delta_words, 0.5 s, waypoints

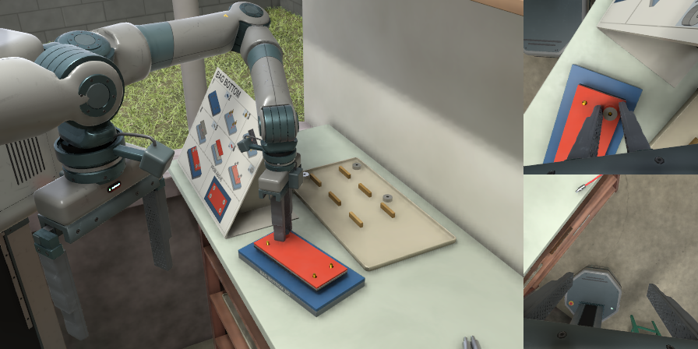R -190 457 532, 0 100 0, -57 0 -83, 128. L 7 753 1054, 0 100 0, 39 0 92, 30. Camera 809, -3 50 87, 100 5 0

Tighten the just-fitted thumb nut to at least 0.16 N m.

R right 0 L right 2 up 1 near 2 ccw 41
